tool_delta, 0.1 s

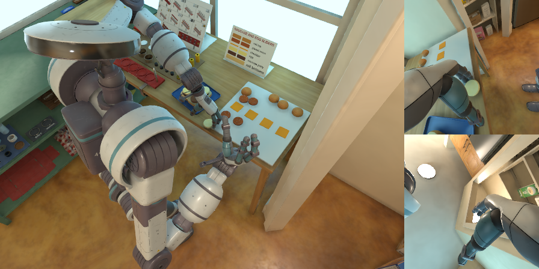R 74 689 471, -3 -91 42, 44 -38 -81, 119, tips 21 -14 152, 30 130 154, 6 130 154. L -44 1108 836, -22 97 8, -90 -24 37, 110, tips 21 7 153, 34 -123 155, 9 -123 155. Base. Camera 1998, -4 83 55, 100 5 0

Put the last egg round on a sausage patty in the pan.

R500500500t500500500i500500500m500500500 L496492497502498508495t500497500i500502500m500502500 B500500500
